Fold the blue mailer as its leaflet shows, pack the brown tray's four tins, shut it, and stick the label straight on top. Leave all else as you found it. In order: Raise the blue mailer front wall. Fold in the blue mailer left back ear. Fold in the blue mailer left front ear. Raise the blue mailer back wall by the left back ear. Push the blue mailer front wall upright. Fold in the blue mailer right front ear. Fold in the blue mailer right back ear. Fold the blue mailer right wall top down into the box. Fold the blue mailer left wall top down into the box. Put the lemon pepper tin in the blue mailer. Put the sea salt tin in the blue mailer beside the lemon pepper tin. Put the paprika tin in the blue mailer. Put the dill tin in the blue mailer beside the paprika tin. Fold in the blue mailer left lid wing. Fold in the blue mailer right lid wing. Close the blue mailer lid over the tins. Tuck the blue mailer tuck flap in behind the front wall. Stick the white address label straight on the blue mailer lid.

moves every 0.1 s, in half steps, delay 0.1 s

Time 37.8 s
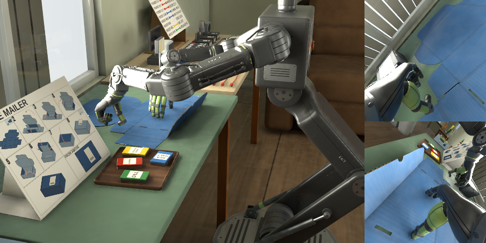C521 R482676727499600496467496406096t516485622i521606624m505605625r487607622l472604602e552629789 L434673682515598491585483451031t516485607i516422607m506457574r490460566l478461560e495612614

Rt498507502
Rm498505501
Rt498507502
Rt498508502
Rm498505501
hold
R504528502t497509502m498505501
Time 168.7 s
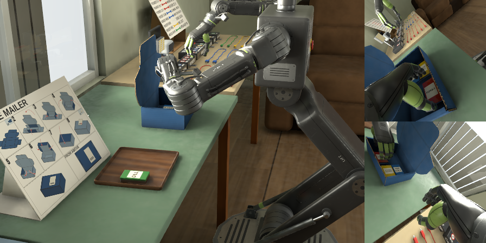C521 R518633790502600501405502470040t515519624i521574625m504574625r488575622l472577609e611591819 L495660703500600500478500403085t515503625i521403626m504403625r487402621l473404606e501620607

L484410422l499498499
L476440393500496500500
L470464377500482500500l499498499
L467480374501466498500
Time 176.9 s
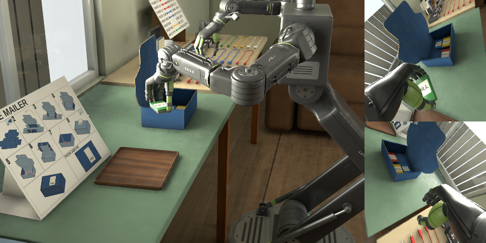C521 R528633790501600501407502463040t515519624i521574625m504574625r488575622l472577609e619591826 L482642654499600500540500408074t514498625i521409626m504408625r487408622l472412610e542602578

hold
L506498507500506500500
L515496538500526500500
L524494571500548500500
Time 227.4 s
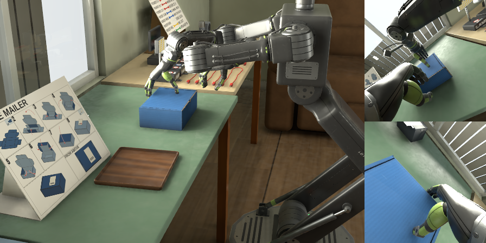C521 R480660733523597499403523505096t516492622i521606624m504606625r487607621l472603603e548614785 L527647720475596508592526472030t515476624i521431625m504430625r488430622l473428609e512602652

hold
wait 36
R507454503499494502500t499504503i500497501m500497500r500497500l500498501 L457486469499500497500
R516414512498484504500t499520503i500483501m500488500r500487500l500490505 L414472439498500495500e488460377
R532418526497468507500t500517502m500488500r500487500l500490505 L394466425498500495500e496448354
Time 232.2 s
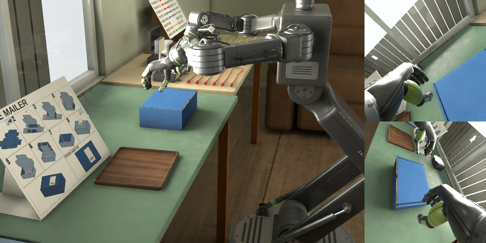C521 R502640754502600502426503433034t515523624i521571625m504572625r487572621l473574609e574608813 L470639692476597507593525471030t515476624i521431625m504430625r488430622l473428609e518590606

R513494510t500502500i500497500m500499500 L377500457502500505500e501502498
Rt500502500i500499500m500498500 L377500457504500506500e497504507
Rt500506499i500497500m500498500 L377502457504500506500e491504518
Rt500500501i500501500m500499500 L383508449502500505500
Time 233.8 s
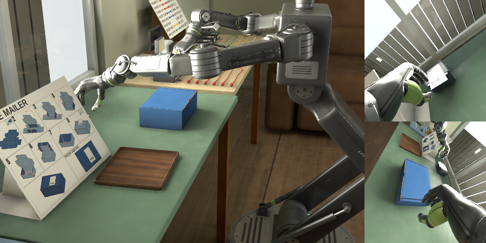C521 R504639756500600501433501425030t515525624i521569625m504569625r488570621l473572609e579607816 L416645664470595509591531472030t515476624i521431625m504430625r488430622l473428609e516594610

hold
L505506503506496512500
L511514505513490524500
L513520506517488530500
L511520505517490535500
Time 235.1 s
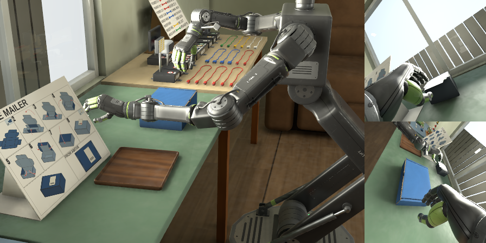C521 R504639756500600501433501425030t515525624i521569625m504569625r488570621l473572609e579607816 L418656667423559524560580497030t515476624i521431625m504430625r488430622l473428609e532635611

L495516511507500519500
L481504511
L472496509
L472498509
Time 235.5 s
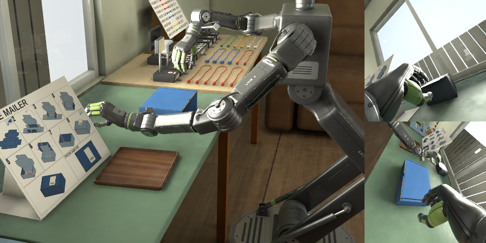C521 R504639756500600501433501425030t515525624i521569625m504569625r488570621l473572609e579607816 L416660669416547526549587502030t515476624i521431625m504430625r488430622l473428609e531638618

L472496507
L474498508
L484498506
hold
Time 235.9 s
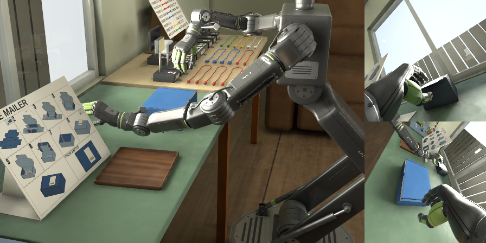C521 R504639756500600501433501425030t515525624i521569625m504569625r488570621l473572609e579607816 L410660671416547526549587502030t515476624i521431625m504430625r488430622l473428609e526634626

hold
hold
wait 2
L502496496
L502494496
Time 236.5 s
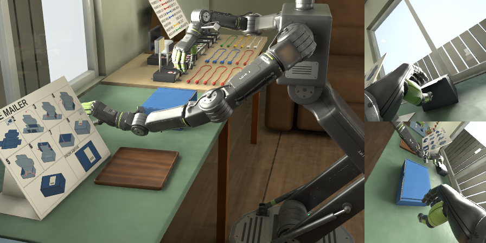C521 R504639757500600501433501425030t515525624i521569625m504569625r488570621l473572609e579607816 L409660671416547526549587502030t515476624i521431625m504430625r488430622l473428609e525634627

L502494496
hold
hold
Lt500498500i500503500m500502500r500502500l500502500
Lt500495500i500505500m500505500r500505500l500505500
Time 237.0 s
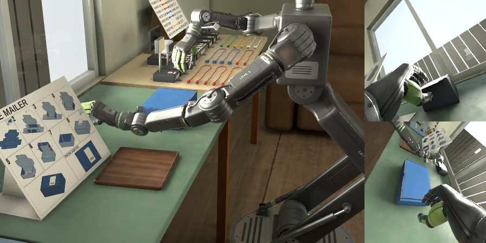C521 R504639757500600501433501425030t515525624i521569625m504569625r488570621l473572609e579607816 L409660671416547526549587502030t515476624i521431625m504430625r488430622l473428609e525634627

Lt500495500i500505500r500505500
Lt500495500i500505500m500505500r500505500l500505500
Lt500496500i500505500m500505500r500505500l500505500
Lt500496500i500505500m500505500r500505500l500505500
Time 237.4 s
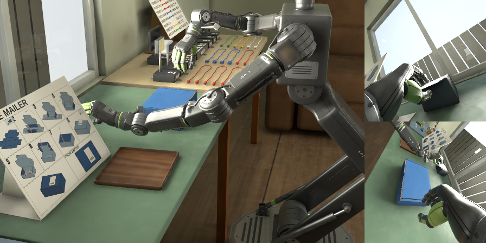C521 R504639756500600501433501425030t515525624i521569625m504569625r488570621l473572609e579607816 L409660671416547526549587502018t515470624i521437626m504436625r488437622l473434609e525634627

Lt500496500i500506500m500505500r500505500l500505500
Lt500495500i500506500m500505500r500505500l500505500
Lt500495500i500506500m500505500r500505500l500505500
Lt500495500i500506500m500501500r500501500l500505500
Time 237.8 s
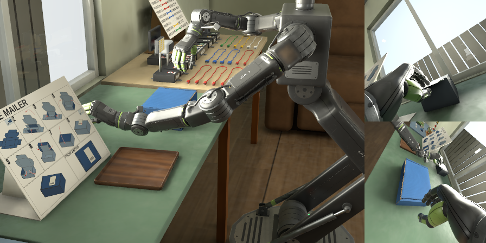C521 R504639756500600501433501425030t515525624i521569625m504569625r488570621l473572609e579607816 L409660671416547526549587502007t515465625i521444626m504442626r488442622l473441609e525634627

Lt500495500r500499499l500505500
Lt500495500i500501499l500504500
Lt500498499i500505498m500502499r500501500l500506500
Lt500493497i500508497m500503499r500501500
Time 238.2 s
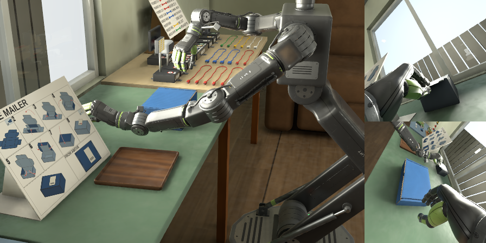C521 R505639756500600501433501425030t515525624i521569625m504569625r488570621l473572609e579607816 L409660671416547526549587502003t515462625i521446626m504442626r488442621l473446609e525634626

Lt501487495i499510497m500504499
Lt501483494i499509497m500504499r500502499
hold
Lt502486495i499510496m500504498r500501500
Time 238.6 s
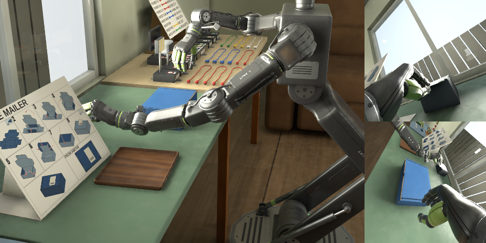C521 R505639757500600501433501425030t515525624i521569625m504569625r488570621l473572609e579607816 L409659671415546526548587502000t515460624i521448626m504444625r487444621l473450609e525634627

hold
hold
Li499511496r500502499
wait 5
L508498497
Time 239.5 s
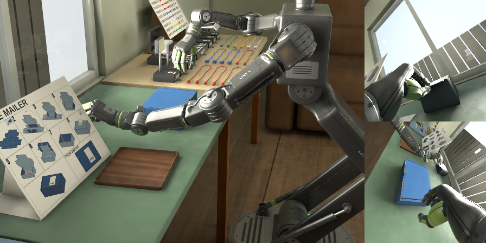C521 R504639757500600501433501425030t515525624i521569625m504569625r488570621l473572609e579607816 L409659671415546526548588502000t515460624i521448626m504444625r487444621l473450609e525634627

L515494496
L520490494
R505496498499500502500 L527484495
L533472491t501489496m501505498
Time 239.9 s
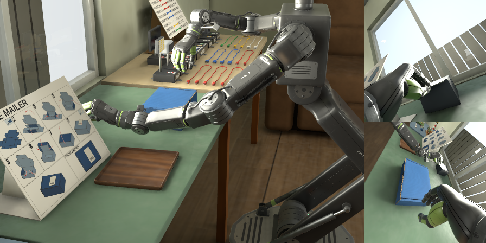C521 R504639757500600501433501425030t515525624i521569625m504569625r488570621l473572609e579607816 L410658671415547526549587502000t515459624i521447626m504444625r487444621l473450609e527635624

L529458490t501492497i499510496m501503499
L525454490t501494498i499508497m500502499r500500501
L523448493r500499501
L520422496
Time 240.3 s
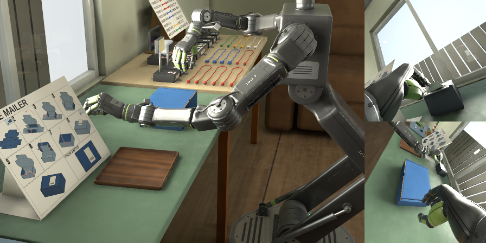C521 R505639756499600500433500425030t515525624i521569625m504569625r488570621l473572609e580607817 L416651669416547526549587502000t515459624i521449626m504446625r487445621l473451609e531637615

L522398504r500501500e496470458
L547410527499500502500e497472463
L575444551499500502500e506492478
L590480567499500502500e512514497
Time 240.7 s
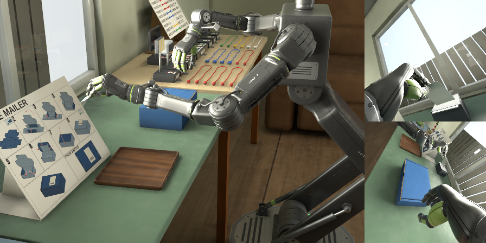C521 R504639756500600500433500425030t515525624i521569625m504569625r488570621l473572609e580607817 L423634670415547526549587502000t515459624i521449626m504446624r487445621l473451609e532633607

L594498573499500502500t502491497i500508497r500501500e515526510
L597506575499500502500t502489496i500509497m501503499e517532521
L597504575r500502499e515536529
L597506575499498502500t502488496i498510496e515538538
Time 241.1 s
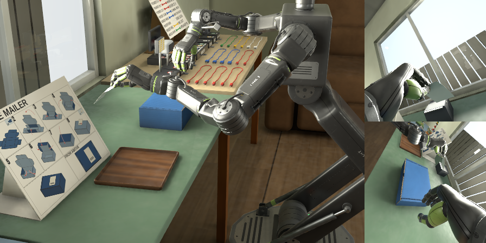C521 R504639756499600500433500425030t515525624i521569625m504569625r488570621l473572609e580607817 L442631685415546525548588501000t515459624i522449626m504446625r487446621l473451609e535637607

L596506572m500504498e514538544
L597506575501500503500e516540550
L597504575500500504500e519540558
L596504572e521538563
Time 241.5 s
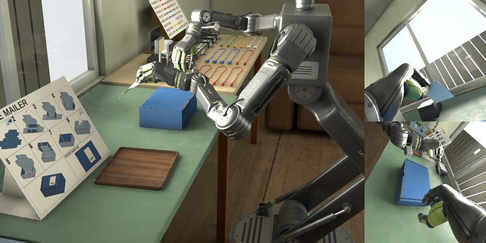C521 R504639757500600500433500425030t515525624i521569625m504569625r488570621l473572609e580607816 L463633701414545525547588501000t515459624i520449626m504446624r487447621l473451609e539645616

L596504572499498502500e525536569
L596504572e527534573
L590504567e529530569
L558502541
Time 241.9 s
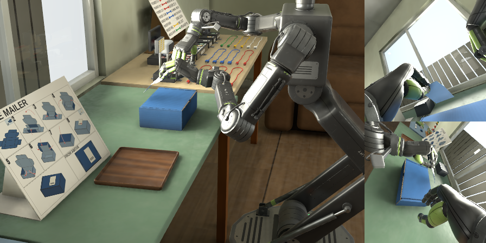C521 R504639757499600500433500425030t515525624i521569625m504569625r488570621l473572609e580607816 L484634717413544523545589501000t515459624i520449626m504446624r487447621l473451609e544653631

hold
L501498498
hold
hold
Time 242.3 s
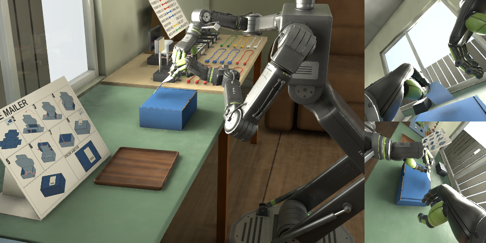C521 R504639757499600500433500425030t515525624i521569625m504569625r488570621l473572609e579607816 L491635723413544523545589501000t515459624i520449626m504446624r487447621l473451609e547656637

hold
R480504482500486500500 L504512497
R459510465501472498500 L504528495
R448514455501468498500 L503534495
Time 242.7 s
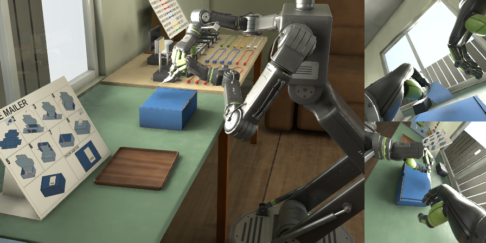C521 R503639756499600500436500423030t515524624i521569625m504569625r488570621l473572609e577608815 L491635723413544523545589501000t515459624i520449626m504446624r487447621l473451609e547656636

R448512455500468500500 L503532495
R452512457500470500500 L512528494499500502500
R454512456500470500500 L519524493
R456512453502472501500 L520520494501500503500
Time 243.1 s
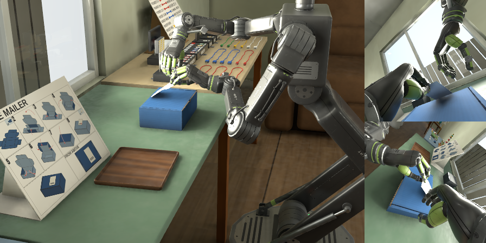C521 R492643747501600500456500410030t515525624i521569625m504569625r488570621l473572609e563610805 L492643722413544523545589501000t515459624i520449626m504446624r487447621l473451609e550657635

R460512450501476503500 L519520493e507502494
R467512444499484502500 L516524494501500503500
R473514441500490500500 L513524495
R480514440 L513524495501500503500
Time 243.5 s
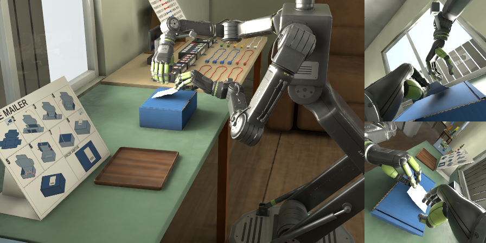C521 R483646736500600500473500404030t515525624i521569625m504569625r488570621l473572609e552610792 L496648721412542523543590501000t515459624i520449626m504446624r487447621l473451609e552658633

R485512442 L513522495
R493506463 L508514497
hold
R501498498
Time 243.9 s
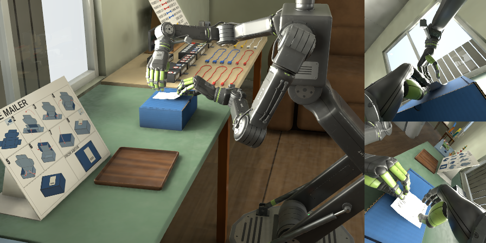C521 R479649725501600501475501403030t515525624i521569625m504569625r488570621l473572609e547611784 L498652720412541524542591502000t515459624i520449626m504446624r487447621l473451609e554659632

Lt503493498i500508497m500502499
hold
hold
Li500507498
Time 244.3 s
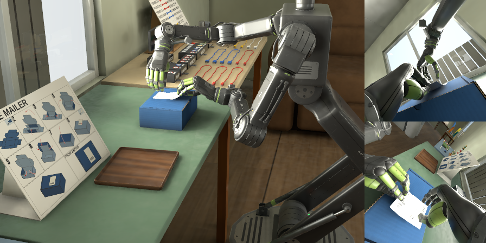C521 R479649725501600500475501403030t515525624i521569625m504569625r488570621l473572609e547611783 L498653721412541523542591502000t515459624i521449626m504446624r487447621l473451609e554659632

L500498500
hold
hold
hold
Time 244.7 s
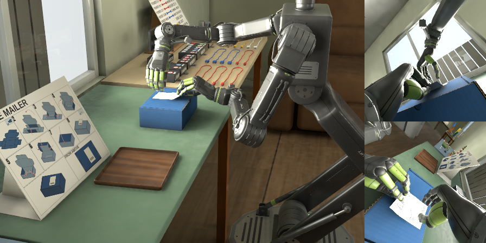C521 R479649725500600500475501403030t515525624i521569625m504569625r488570621l473572609e547611783 L498652720412541523542591502000t515460624i522450626m504446624r487447621l473451609e554659632

L504496502499496502500
L506494501499494502500
L510498502500494500500
L511500501500494500500
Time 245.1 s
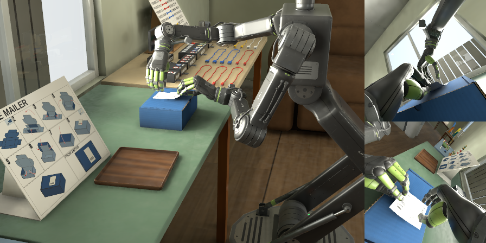C521 R479649725501600500475501403030t515525624i521569625m504569625r488570621l473572609e547611783 L498652721411540521542591502000t515460624i522450626m504446624r487447621l473451609e555660633

hold
L504498500
hold
hold
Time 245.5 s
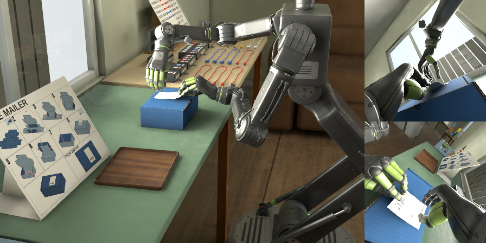C521 R479649725500600500475501403030t515525624i521569625m504569625r488570621l473572609e547611783 L499652721410540519542591503000t516460624i522450626m504446624r487447621l473451609e556660635

hold
hold
hold
L504498500
hold
